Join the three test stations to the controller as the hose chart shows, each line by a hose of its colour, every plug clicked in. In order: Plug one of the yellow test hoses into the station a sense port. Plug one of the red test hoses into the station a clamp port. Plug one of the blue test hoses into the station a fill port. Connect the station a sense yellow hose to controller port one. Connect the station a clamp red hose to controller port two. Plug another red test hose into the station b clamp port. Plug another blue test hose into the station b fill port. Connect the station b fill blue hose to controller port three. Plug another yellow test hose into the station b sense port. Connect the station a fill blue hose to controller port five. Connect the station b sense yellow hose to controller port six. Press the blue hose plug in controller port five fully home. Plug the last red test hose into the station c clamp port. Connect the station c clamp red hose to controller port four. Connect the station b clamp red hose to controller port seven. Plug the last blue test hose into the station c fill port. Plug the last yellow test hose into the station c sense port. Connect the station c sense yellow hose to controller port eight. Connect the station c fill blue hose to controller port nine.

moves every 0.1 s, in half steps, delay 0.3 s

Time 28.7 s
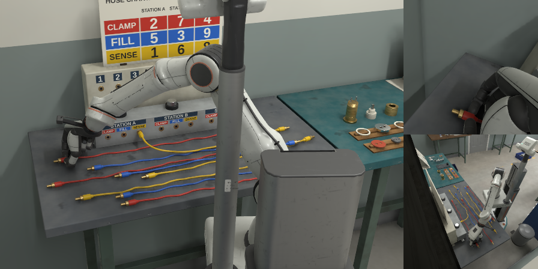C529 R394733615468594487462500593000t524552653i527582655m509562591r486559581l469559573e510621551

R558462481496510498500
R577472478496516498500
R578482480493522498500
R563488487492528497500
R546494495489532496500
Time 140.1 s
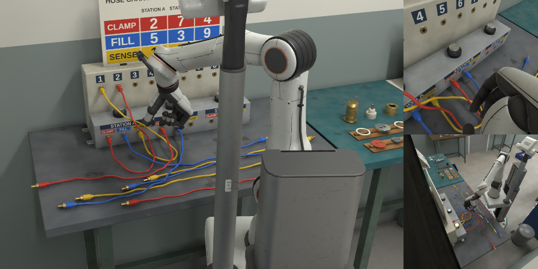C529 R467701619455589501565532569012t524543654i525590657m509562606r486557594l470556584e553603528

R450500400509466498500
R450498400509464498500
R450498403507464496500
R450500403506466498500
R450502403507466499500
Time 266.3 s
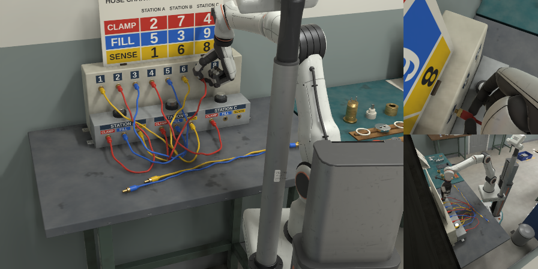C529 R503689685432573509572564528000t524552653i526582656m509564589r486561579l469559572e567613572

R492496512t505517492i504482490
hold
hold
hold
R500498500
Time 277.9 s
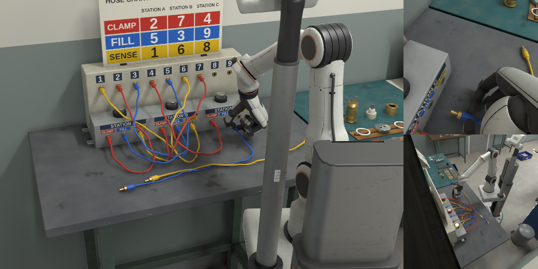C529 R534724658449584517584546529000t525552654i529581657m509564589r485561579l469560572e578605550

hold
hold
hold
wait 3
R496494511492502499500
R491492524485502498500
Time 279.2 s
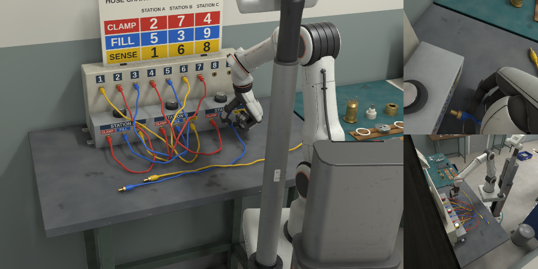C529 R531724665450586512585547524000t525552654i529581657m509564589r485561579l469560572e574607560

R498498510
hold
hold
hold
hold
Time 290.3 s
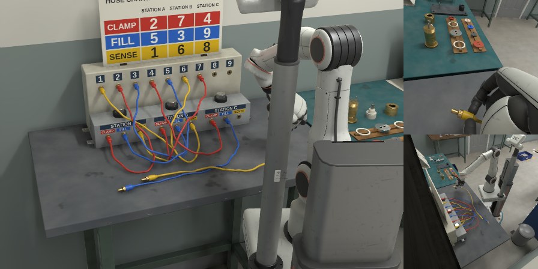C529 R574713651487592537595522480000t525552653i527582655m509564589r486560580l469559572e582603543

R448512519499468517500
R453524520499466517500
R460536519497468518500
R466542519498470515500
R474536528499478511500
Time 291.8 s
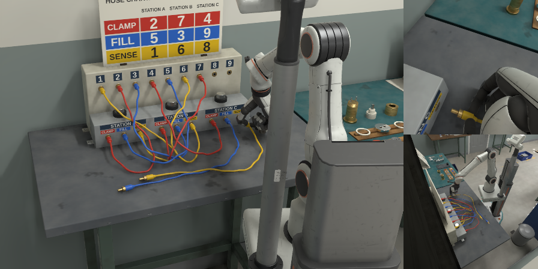C529 R546725666448584517584546528000t525552653i527582655m509564589r486560580l469559572e578606555

R487496522497502500500
R487498522
R492500518497500500500
R496498514
R498498513
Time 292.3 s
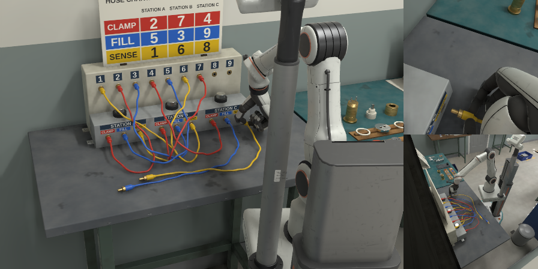C529 R544724669449584516584546527000t525552653i527582655m509564589r486560580l469559572e577606558

R498498510
R498498507
Rt504516493i501487494
R500498500
hold
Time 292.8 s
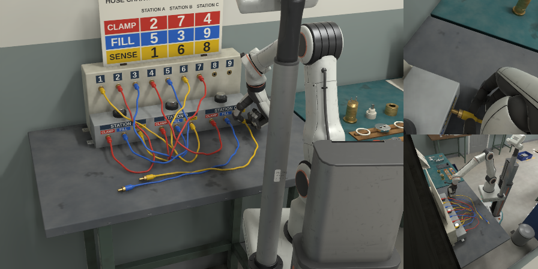C529 R542725673449584515584547526000t525552653i527582655m509564589r486560580l469559572e576608562

hold
R498498507503496500500t505516492i503485493
R495498515504492502500t505517491i503485492
R492496521504494502500t505519491i503483492
R489494521
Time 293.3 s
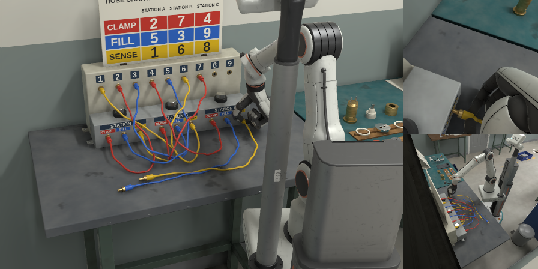C529 R542725673448584516584547527000t525552653i526582655m509564589r486560580l469559572e576608563

R486492520
R486494523t503517492i504482491
hold
R489494515
hold
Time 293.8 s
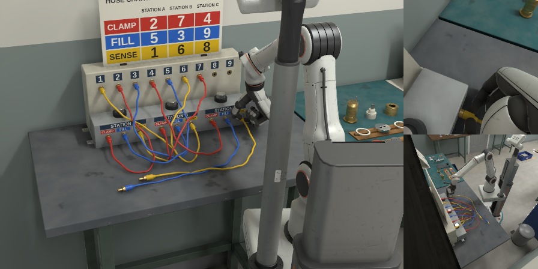C529 R540724676448584516583547530000t524553653i526583656m509564589r486560580l469559572e575608564

hold
hold
R498498501
R506500492
R506500492
hold
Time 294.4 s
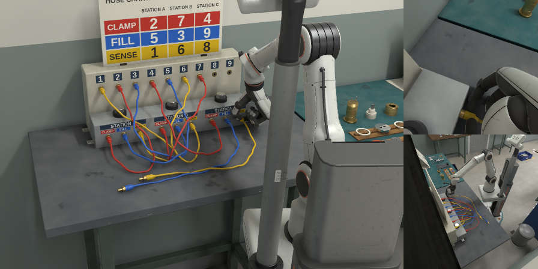C529 R540724676448584516584547529000t522554652i531583657m509564589r486560580l469559572e575609565

R497498503
R494498508
R494498508
hold
R500498503
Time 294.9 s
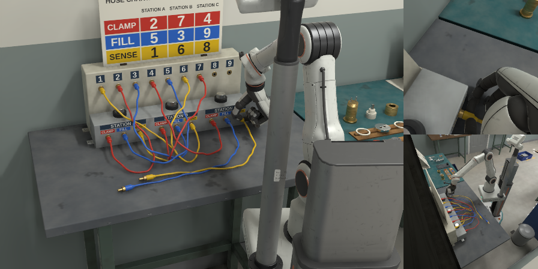C529 R541725676447584516583547530000t523553653i531582657m509564589r486560580l469559572e575608564

R502498499t503513494i498485491
Rt501504498i499495497
Rt500499500i501500500
Rt500499500i501501500
Rt500498500i501502500
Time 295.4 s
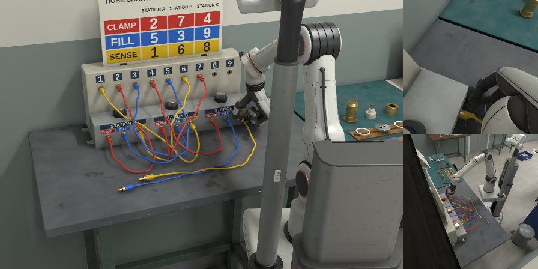C529 R541724676447584516583547530000t523553653i531582657m509564589r486560580l469559572e575608564

Rt500498500i500502500
Rt500496500i500503500m500500501r500500501l500500501
Rt501497500i500503500
Ri499502500m500499504r500499502l500499502
Rt501498501i497500500m500499508r500496505l502496504
Rt501498501i496500499m500498510r500497509l501498504
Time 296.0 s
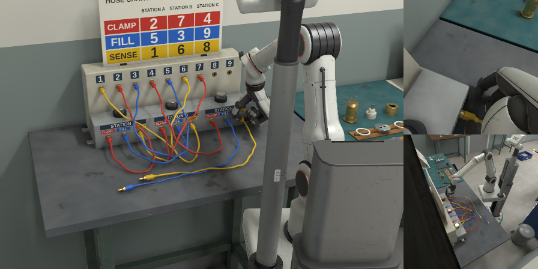C529 R541724676447584516583547531004t522550653i531586657m509564589r486560580l469559573e575608564

Ri497500500m500499510l502497505
Ri497500500m500500507r500500505l500499507
Rt501500501r500500503
Rr500500503
R503498497m499500501r500500503l501500502
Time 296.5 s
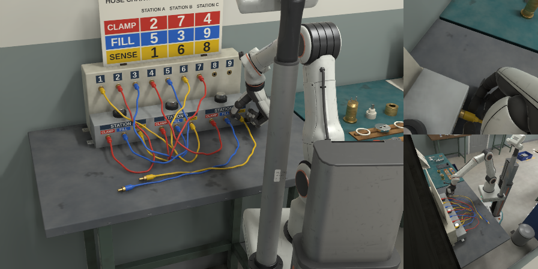C529 R541725676447584516583547531007t524546654i527588657m509561601r486557589l470556578e575608564

R511490491
R518478481t500499500m500500501
R522464465500496500500
R523456448502494499500t500498500i499501500
R516454425500490497500t500499500
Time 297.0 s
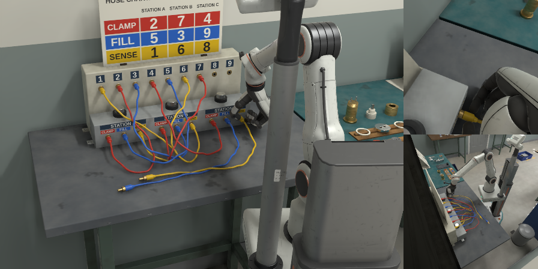C529 R541724676447584516583547531007t525546655i525588657m509562605r486557594l470555585e576608563

R505454408502486496500t500499500i500501500
R501456401502482496500
R500456399500482494500t500499500i500501500
R500456399499482496500t500499500
R497458402499482496500t500499500i499501500
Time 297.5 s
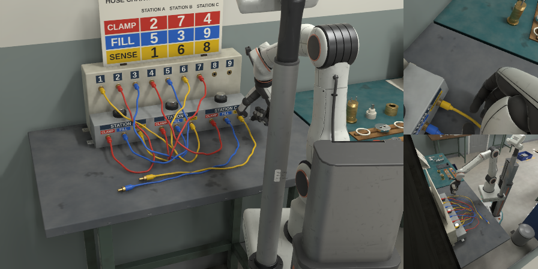C529 R546713660448584513581545537010t524545655i525589657m509562605r486557594l470555585e582604544

R487468413500478494500t500499500
R474478425502472493500
R457490439503468495500
R445498450505464493500
R441502456505462493500
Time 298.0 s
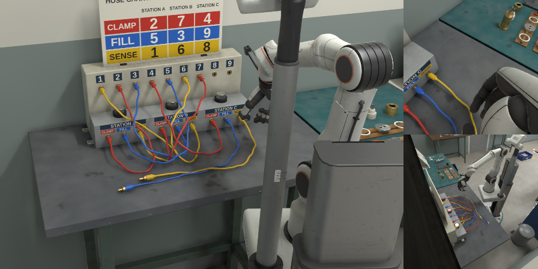C529 R545703633450586507576539552011t524543655i525590657m509562605r486557594l470555585e593606516

R438504456506462495500
R439502458507464496500
R439502455509464495500
R442504455509462495500
R439502455509462498500
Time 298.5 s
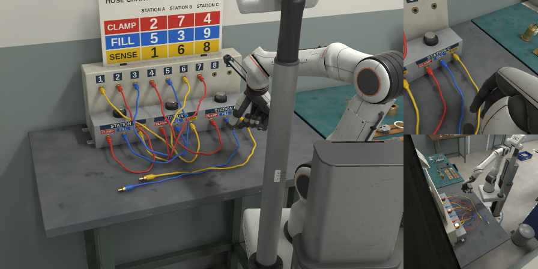C529 R531702619456590498558531575012t524543655i525590657m509562605r486557594l470555585e602608511

R439502455507462499500
R439502455510462499500
R441504454510462499500
R441504454510464502500
R441504454510464502500
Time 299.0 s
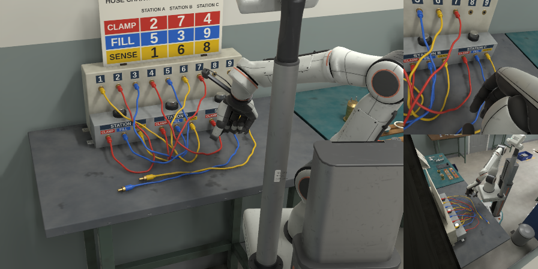C529 R516703606463592492531520593012t524543655i525590657m509562605r486557594l470555585e609609515

R441502454510464502500
R439504455508462503500
R440508459508464503500
R435524472507468505500
R429542488505474506500
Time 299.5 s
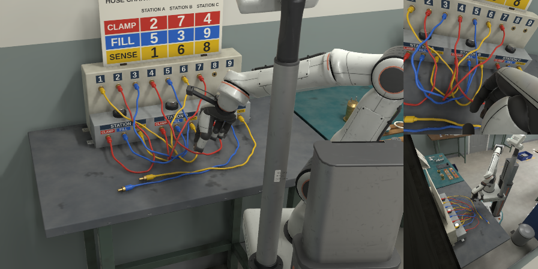C529 R500704594467594490498510600012t524543655i525590657m509562605r486557594l470555585e612609521

R423560501505478506500
R424568508505480506500
R438560509504484505500
R457540506504490505500
R479520503
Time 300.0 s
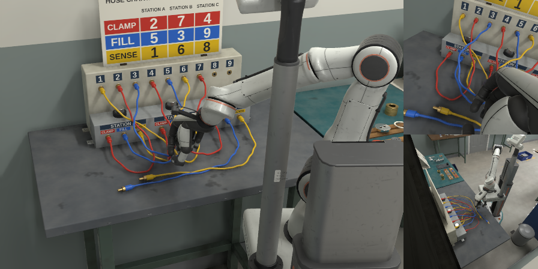C529 R481713588469594488471502596012t524543655i525590657m509562605r486557594l470555585e599605529

hold
hold
hold
hold
hold
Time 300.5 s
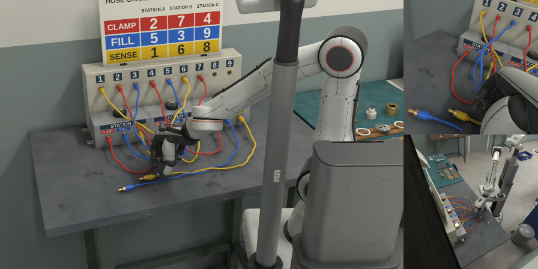C529 R471723589469594488462500593012t524543655i525590657m509562605r486557594l470555585e585603536

R501498502
hold
R501498502
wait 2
R491510508500498500500t500501500i500499500
R482520513500496500500t500503499i500497499m500500499r500500499l500501499
R481526514500496500500t500503500m499500500r499500500l500501500
R485526510t500503499i501496498m500500499r500500499l500500499
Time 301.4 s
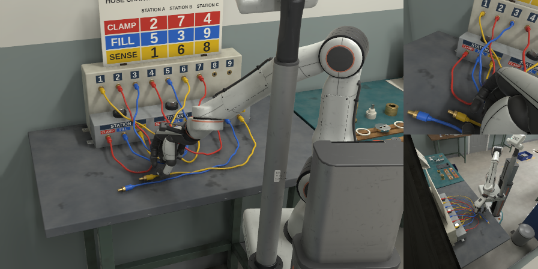C529 R471723589468594488462499593012t524543655i525590657m509562605r486557594l470555585e585603535

R494524505t500506498i501493497m500500496r500501496l500500497
R498518501t500503500i500497500m500500501r500500501l501500500
R503512500t500501500i500499500m500500501r500500501
R503508500t501505499i501495499m500500499r500501499l500500499
R500504503t500499500i500500501m500500501r500500501l500500501
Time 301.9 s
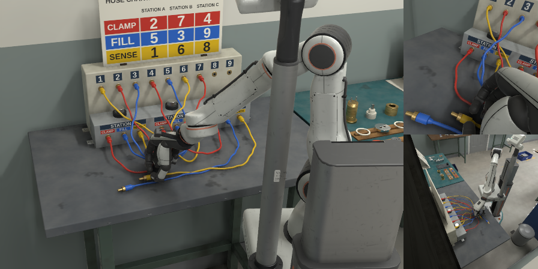C529 R466730592469594487460500592005t525548654i525585655m509562603r486557592l470556583e576604540

R500502506t500504499i500496499m500500499r500500499l500500499
R501506504t499499502i499502502m500500503r500500502l500500502
R501508502
R501508502t499499502i499503502
Rt500505499i501495498m500501499r500500499l501500499
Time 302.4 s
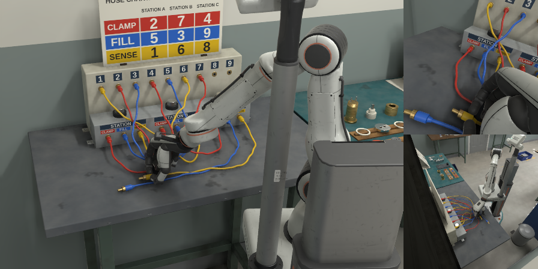C529 R466732592468594487460499592001t525549653i526583656m509561604r486557593l470556584e574604541

Rt501512495i502488494m500500496r500500496l501501496
Rt502518492i504483491m500499495
Ri503485492m500500495r500500496l501501496
R501506502500498500500m500500495r500500496l501501497
Rm500500496r500500496l501501497
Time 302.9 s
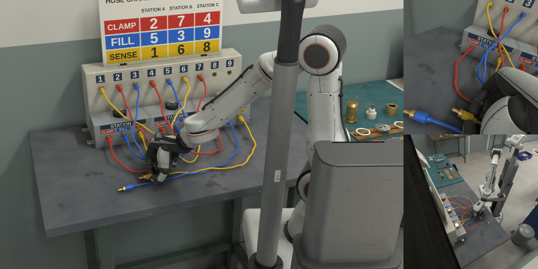C529 R466732592468594487460499592001t525550654i526582656m509562603r486557592l470556583e573604541

R500504503500500500500m500500496r500501496l500501497
Rm500500496r500501496l500500497
Rm500500496r499501496l500501497
Rm500501496r499501496l500501497
hold
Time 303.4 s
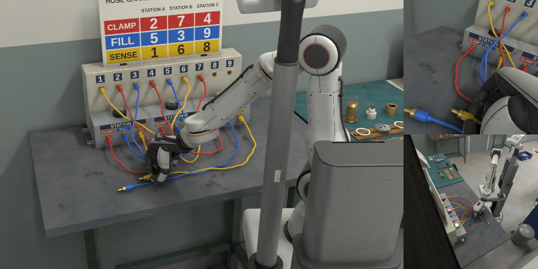C529 R466733592468594486459500591000t525550653i526580655m509561596r486558586l470558577e573604541

Rm500502498r500502498l500501498
R501500502
R501494502
R500480503m500501499r499502499
R503466503
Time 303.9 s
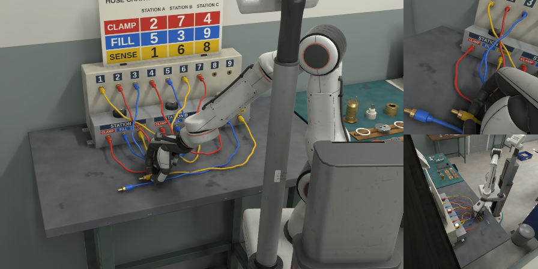C529 R466733592468594486459500591000t525550653i526580655m509563590r486559581l469559573e573604541

R510450499500504500500
R519442497497508500500
R526434490496512498500
R539422487492518497500
R549414483488524495500
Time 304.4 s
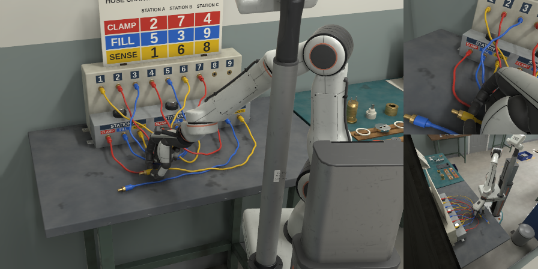C529 R467726592468594487461500592000t524551654i526580655m509564589r485561579l469560572e578603539

R555412484486526496500
R554424492486528496500
R553442512485530495500
R550458530485530495500
R550468539483532496500
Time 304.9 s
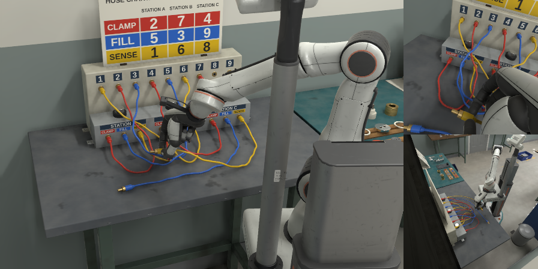C529 R478705589467593486479507598000t524551654i526580655m509564589r485561579l469560572e598604530

R550472542485534498500
R551472543483536499500
R552472542484534500500
R552472542487534501500
R551472543487534501500
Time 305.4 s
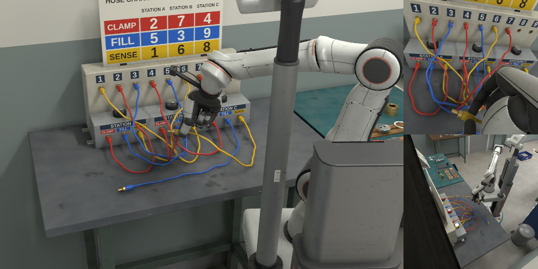C529 R491694596464592484509520597000t524551654i526580655m509564589r485561579l469560572e604606525

R551470543486536502500
R552472542486536505500
R552472542488534505500
R552472542488534505500
R551472540488534505500
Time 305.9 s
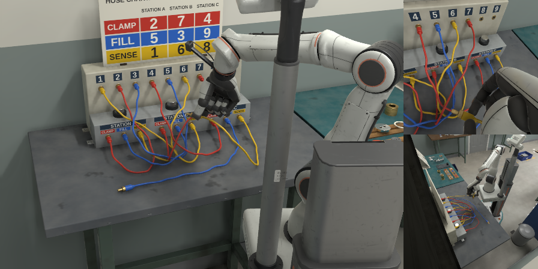C529 R503686607456588484538534586000t524551654i526580655m509564589r485561579l469560572e602606521

R554472540488536508500
R553474539489536509500
R550476542491534508500
R545480546491532508500
R537490558492528507500
